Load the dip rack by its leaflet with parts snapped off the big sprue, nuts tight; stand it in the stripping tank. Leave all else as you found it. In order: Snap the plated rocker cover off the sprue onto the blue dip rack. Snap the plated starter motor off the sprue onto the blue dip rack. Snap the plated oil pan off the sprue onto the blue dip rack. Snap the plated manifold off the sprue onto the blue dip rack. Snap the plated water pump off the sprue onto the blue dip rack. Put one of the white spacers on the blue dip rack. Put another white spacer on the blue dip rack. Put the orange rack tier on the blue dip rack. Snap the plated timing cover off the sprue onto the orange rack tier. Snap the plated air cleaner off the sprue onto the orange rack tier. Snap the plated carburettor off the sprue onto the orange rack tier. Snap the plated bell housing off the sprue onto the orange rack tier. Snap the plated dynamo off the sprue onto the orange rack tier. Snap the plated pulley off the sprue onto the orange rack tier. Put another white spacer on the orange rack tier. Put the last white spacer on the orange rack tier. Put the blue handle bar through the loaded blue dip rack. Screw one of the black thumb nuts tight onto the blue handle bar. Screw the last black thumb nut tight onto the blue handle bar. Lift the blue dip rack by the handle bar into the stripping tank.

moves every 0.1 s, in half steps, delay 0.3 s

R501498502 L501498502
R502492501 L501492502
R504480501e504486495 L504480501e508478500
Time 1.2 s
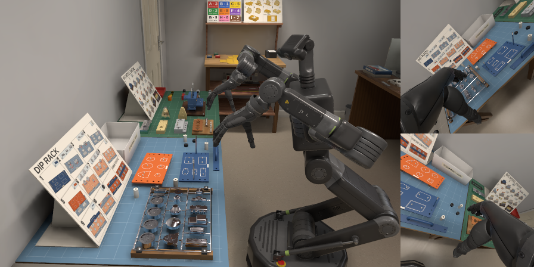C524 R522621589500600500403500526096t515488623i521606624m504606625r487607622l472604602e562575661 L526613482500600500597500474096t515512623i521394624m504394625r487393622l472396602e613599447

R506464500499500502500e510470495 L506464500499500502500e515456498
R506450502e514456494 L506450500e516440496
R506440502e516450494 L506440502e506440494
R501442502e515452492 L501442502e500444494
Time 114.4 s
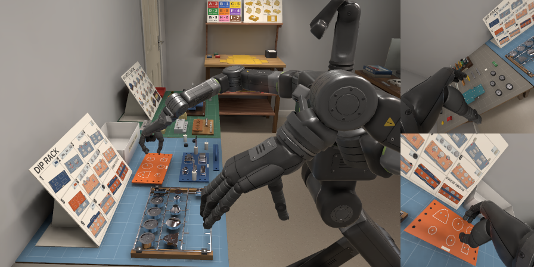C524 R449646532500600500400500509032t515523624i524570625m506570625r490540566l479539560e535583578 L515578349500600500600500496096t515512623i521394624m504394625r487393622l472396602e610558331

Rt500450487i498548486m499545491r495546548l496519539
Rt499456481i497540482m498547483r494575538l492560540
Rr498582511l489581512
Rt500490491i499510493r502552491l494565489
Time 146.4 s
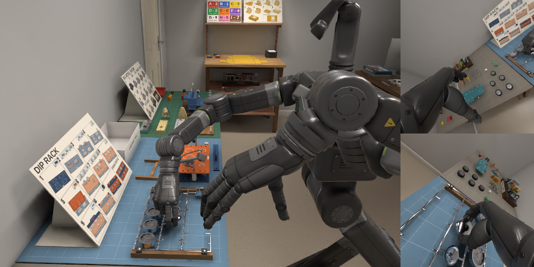C524 R476659443500600500497500400038t517519624i523572625m506571625r490543556l478542551e515600533 L515578349500600500600500496096t515512623i521394624m504394625r487393622l472396602e609558331

R502462517500508500500t499517496i499491498m500493498
R504458540500516500500t499514497m500494498
R509468565500524500500t499512498i499493499m500495499e511470573
R509474589500532500500t499511499e520466592
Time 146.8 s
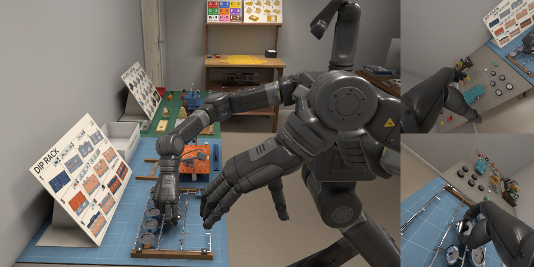C524 R476658444500600500496500400038t517519624i523573625m506571625r490543556l478542551e515599533 L515578349500600500600500496096t515512623i521394624m504394625r487393622l472396602e609558331

R510474599500538500500t500512498e530468599
R512476603500540500500t500513498e541476598
R514476602500540500500e544478592
R512476603500540500500e549476587
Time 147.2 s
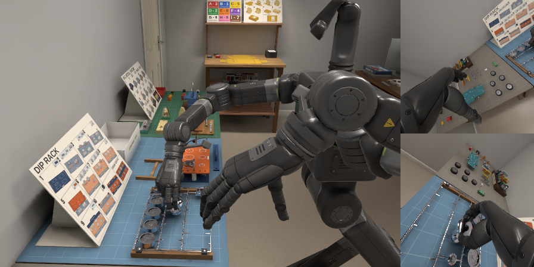C524 R477651457500600500478500402039t515518624i523572625m506572626r490543556l478542551e517593546 L514578349500600500600500496096t515512623i521394624m504394625r487393622l472396602e609558331

R512476603499540498500e553478583
R510476604499540498500t501512498e556478575
R511476606500540500500
R510476604502540499500
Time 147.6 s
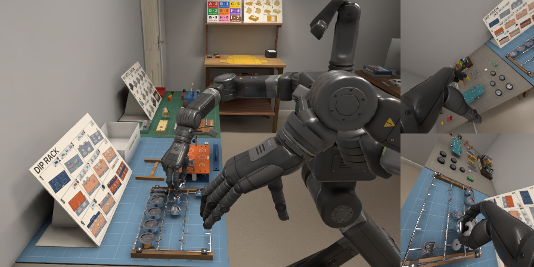C524 R479646477499600500453500412039t515518624i523572625m506572626r490543556l478542551e525589565 L515578349500600500600500496096t515512623i521394624m504394625r487393622l472396602e609558331

R512478603502540499500
R510480595500536500500
R509486589500532500500t500510499i500495499m500496499
R508500585499532498500t500509499
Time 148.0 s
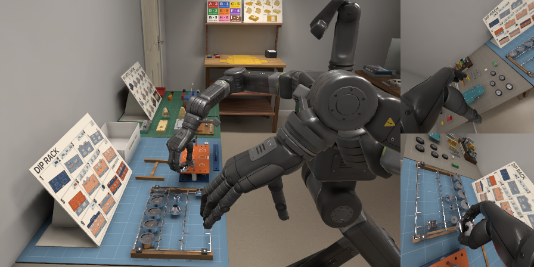C524 R481642497500600500431500428039t515518624i523572625m506572626r490543556l478542551e537585580 L515578349500600500600500496096t515512623i521394624m504394625r487393622l472396602e609558331

R509512587501534497500t500508499m500497499r500500501l500500501
R509520593500536500500t501509499i499496499
R510524599500538500500r500499501e564494531
R510526599500538500500
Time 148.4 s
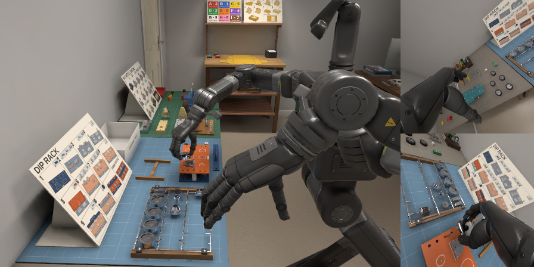C524 R483640514500600499416500445039t515518625i524572625m506572626r490543556l478542551e549584589 L515578349499600500600501496096t515512623i521394624m504394625r487393622l472396602e610558331

R508526591502534499500
R506532568502526499500
R502534541500516500500
R502532517
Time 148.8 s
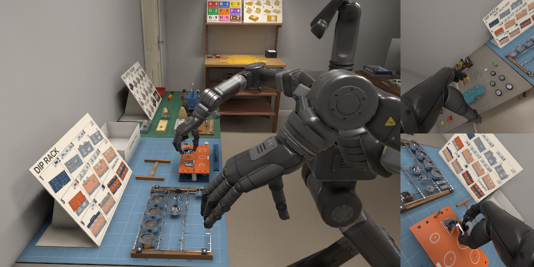C524 R485645532500600500405500468040t515518625i524573625m506572626r490542557l478542552e561583595 L515578349500600500600501496096t515512623i521394624m504394625r487393622l472396602e610558331

R499524507
R498514501
hold
hold
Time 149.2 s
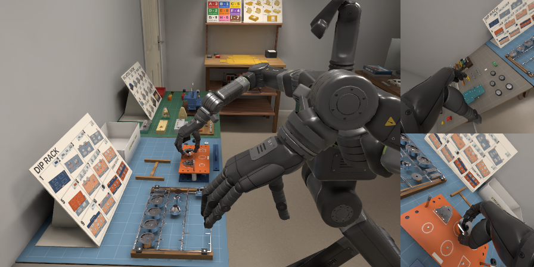C524 R485650540500600500403500477040t515518625i524573625m506572626r490542557l478542552e566584597 L515578349499600500600501496096t515512623i521394624m504394625r487393622l472396602e610558331

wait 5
R498500501
hold
R498502501
hold
R498500501
hold
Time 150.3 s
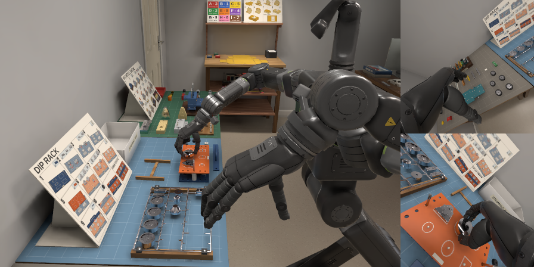C524 R485652540500600500403500477040t515518625i524573625m506572626r490542557l478542552e566585597 L515578349499600500600501496096t515512623i521394624m504394625r487393622l472396602e610558331

hold
R498502501
R497506504
R497508504
R497508504
R498506501
R499504498
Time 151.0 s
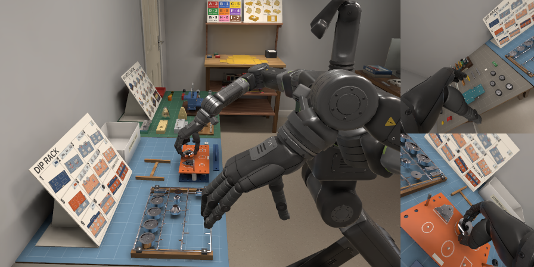C524 R485653540500600500403500477040t515518625i524573625m506572626r490542557l478542552e566585597 L515578349499600500600501496096t515512623i521394624m504394625r487393622l472396602e610558331

R501502497
hold
R501502502
R502502504
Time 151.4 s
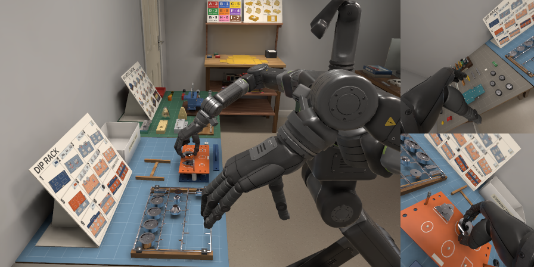C524 R485654540500600500403500477040t515518625i524573625m506572626r490542557l478542552e565585597 L515578349499600500600501496096t515512623i521394624m504394625r487393622l472396602e610558331

R500502504
R497502504
R496502502
R497502499
